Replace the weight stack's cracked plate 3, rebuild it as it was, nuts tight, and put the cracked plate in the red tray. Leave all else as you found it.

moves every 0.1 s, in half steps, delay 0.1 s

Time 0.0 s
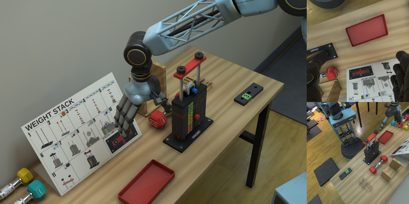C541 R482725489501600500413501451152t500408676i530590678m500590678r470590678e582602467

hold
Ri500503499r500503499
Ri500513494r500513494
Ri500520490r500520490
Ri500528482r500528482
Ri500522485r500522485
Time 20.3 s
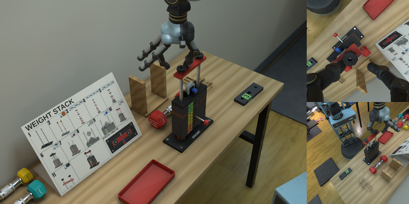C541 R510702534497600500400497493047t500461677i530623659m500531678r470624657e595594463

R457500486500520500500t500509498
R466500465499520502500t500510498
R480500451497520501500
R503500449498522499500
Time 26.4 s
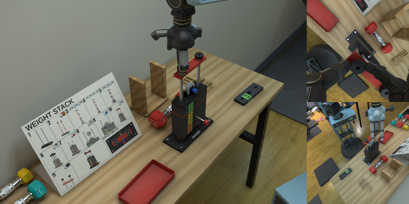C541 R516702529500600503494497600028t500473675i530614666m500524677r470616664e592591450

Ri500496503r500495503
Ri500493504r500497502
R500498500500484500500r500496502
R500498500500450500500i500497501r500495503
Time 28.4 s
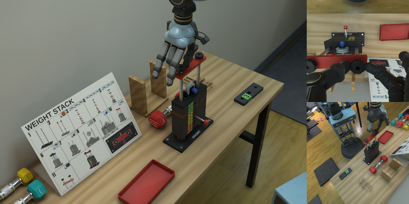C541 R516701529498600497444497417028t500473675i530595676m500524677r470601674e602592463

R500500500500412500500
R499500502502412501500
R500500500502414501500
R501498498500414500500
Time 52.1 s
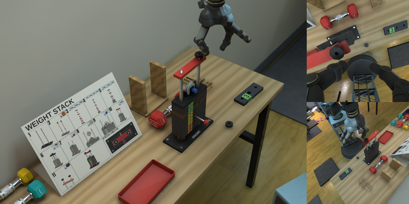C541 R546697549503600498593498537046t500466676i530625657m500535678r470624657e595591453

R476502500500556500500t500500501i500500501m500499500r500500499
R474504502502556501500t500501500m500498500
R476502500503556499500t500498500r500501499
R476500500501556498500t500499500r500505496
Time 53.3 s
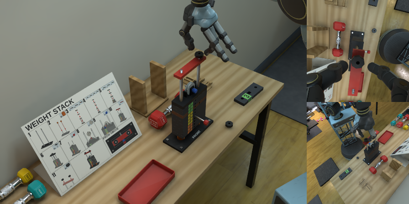C541 R533697550503600498581497441042t500467676i530623659m500532678r470622659e581597451

R498500499500500500500r500504496
hold
R500504500500496500500
R502514501500488500500
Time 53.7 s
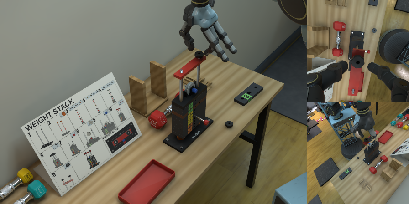C541 R533697550503600498582497442042t500467676i530623659m500532678r470622659e581597451

R502522501500480500500t500502500i500502498m500498500r500503498
R503524499500478500500t500501500
R503520499500482500500t500505499i500500499m500493499r500500499
R502510501502490501500t500502500i500502498m500499500r500501499
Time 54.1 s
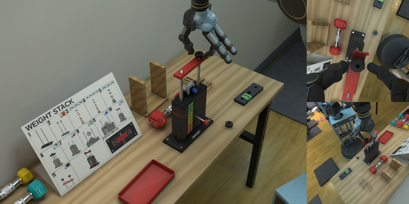C541 R533702550503600498589496455038t500468676i530622660m500529678r470623658e581597452

R502504501t500504500i500503497m500497500
R501500498500500500500t500504501m500497501
hold
Rt500499500m500496500
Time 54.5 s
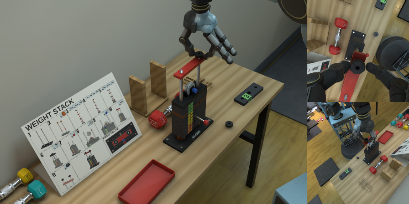C541 R533702550503600499590497456032t500471676i530621661m500526678r470625657e582597452

Rt500503499m500496499
R502500501t500509497i500501499m500487496r500495504
Rt500515495i500497502m500480492r500493506
Rt500516494i500493505m500478491r500493506
Rt500516495i500493505m500477492r500492506
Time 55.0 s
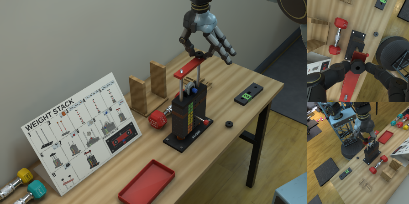C541 R533702550503600499590497456029t500472676i530616664m500524677r470620661e582597452

Ri500496503m500478492r500492506
Ri500499500r500492506
Ri500501499r500492505
R500498500500486500500i500501499r500492505
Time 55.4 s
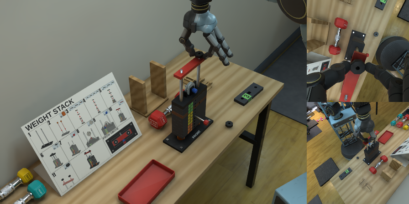C541 R533702550503600499590497456028t500473675i530606671m500524677r470611668e581597452

R500498500500452500500r500492505
R502496501500422500500r500492505
R503496499502410501500
R501496498502408501500
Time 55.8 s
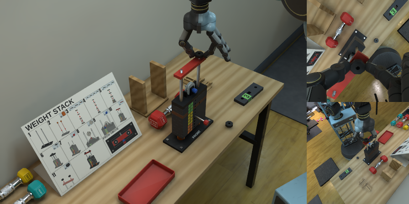C541 R533702550503600500600497495028t500473676i530603673m500524678r470602674e584596454

R500496500502410501500
R500496500500412500500
R500496500500412500500
R502496501500412500500
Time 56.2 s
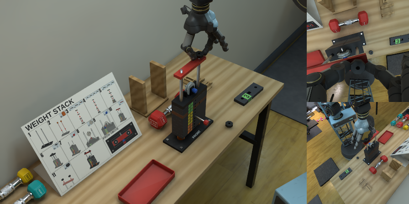C541 R533702550502600502581497559028t500473676i530603673m500524678r470599675e589594456

R502496501502412501500
R500496500502414501500
R500496500500416500500
R500496500500416500500
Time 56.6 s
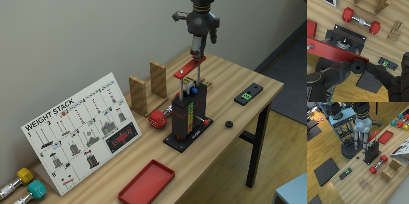C541 R534702550501600503521497598028t500473676i530603673m500524678r470599675e595593459

R500496500502416501500
R500496500502416501500
R500496500500416500500
R500496500500416500500
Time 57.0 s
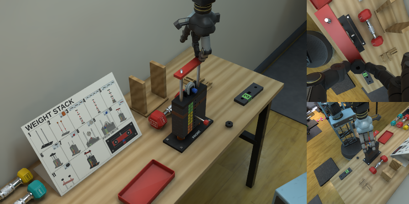C541 R533702550499600503466497594028t500473676i530603673m500524678r470599675e599592460

R500494500500416500500
R500494500500416500500
R500496500502416501500
R501494498502416501500e510500507
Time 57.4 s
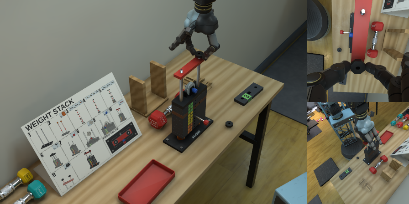C541 R533702550497600501413497549028t500473676i530603673m500524678r470599675e603592464

R501494498501416498500
R500496500501414498500m500476491
R500494500500414500500
R501494498500440500500
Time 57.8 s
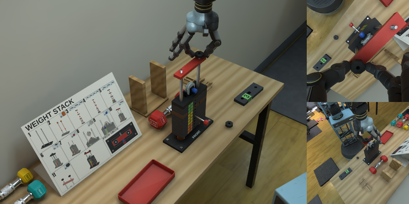C541 R533702550497600500400497494028t500473676i530603673m500525678r470599675e604592466

R501496498500476500500
hold
R501496498500500500500
hold
Rt500513496i500506496m500479492
Rt500506498i500502499m500490497
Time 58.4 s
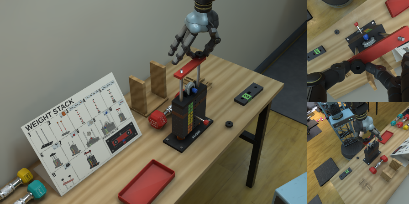C541 R533702550497600499403497476028t500473676i530603673m500525678r470599675e606593467

R501498498t500499500i500501500m500500501
Rm500501500
hold
R501500498500524500500t500499500i500499501m500500499
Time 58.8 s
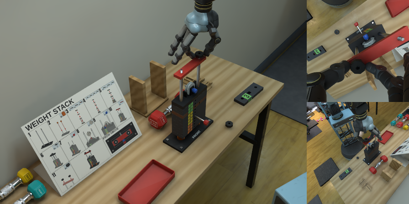C541 R533702550497600499403497476032t500471676i530603673m500527679r470599675e606593467

R498502499500560500500t500498500i500501499m500502500r500503498
R497502498499580502500t500494500i500506496m500505500r500507496
R498500499499584502500i500513491m500505500r500514491
R500500500500584500500i500514490r500515490
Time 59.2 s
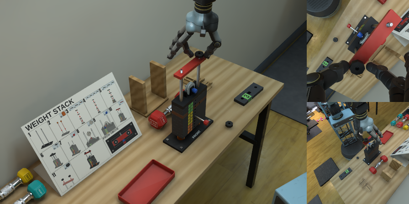C541 R533702550497600501404497528040t500467676i530608670m500530679r470605671e603592465

R500500500500584500500t500499500i500512491r500514490
R500500500500582500500i500510492r500513490
R503500499498582499500i500507494
R501500498499584502500i500505496r500506495
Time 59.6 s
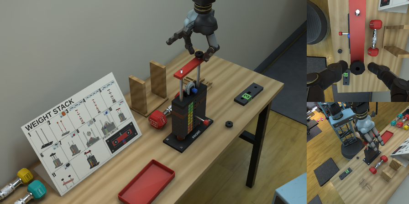C541 R533702550498600502432497574043t500466676i530621660m500532678r470620661e601592462

R498500499499584502500
R500498500500582500500i500502498
R500500500498582499500r500501499
R500500500500584500500
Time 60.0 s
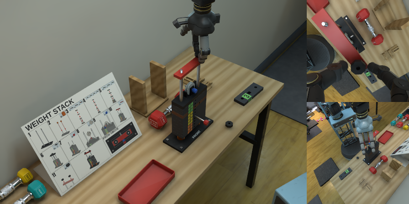C541 R533702550499600503489497599043t500466676i530624658m500532678r470624658e598592460

R500500500500586500500
R500500500500586500500
R500500500500586500500
R500500500500586500500
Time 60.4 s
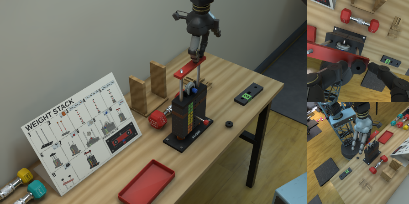C541 R533702550501600503551497586043t500466676i530624657m500532678r470625657e594593457

R498498499499586502500
R500500500497586501500e470508487
R500502500498580499500
R498500499501550498500
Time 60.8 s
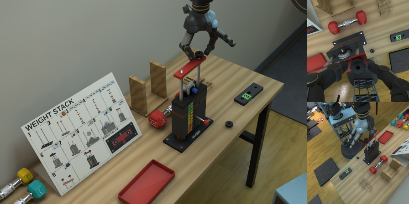C541 R533702550502600501593497537043t500466676i530624657m500532678r470625657e588594455

hold
R502500501500502500500
hold
Rt500502500m500497500
